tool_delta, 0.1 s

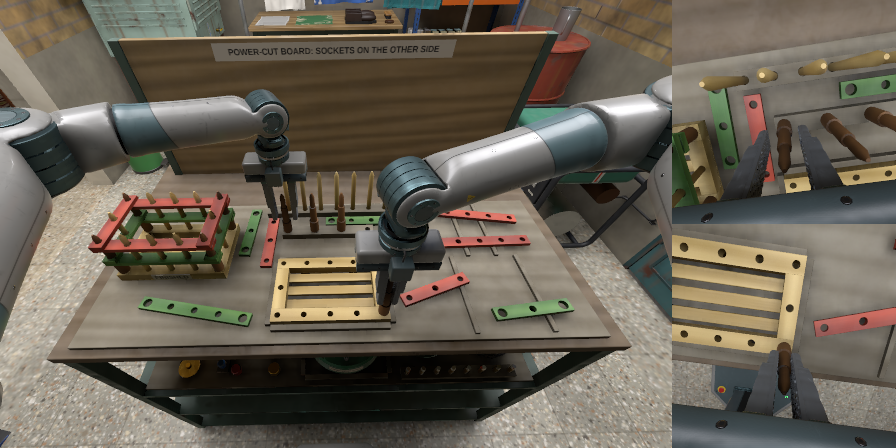R 92 498 277, 0 100 0, 100 0 1, 16. L -132 510 514, 0 100 0, 100 0 2, 38. Base. Camera 602, -1 73 68, 100 1 0

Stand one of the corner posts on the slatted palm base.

R500500509500500500484 L500500500 B500500500
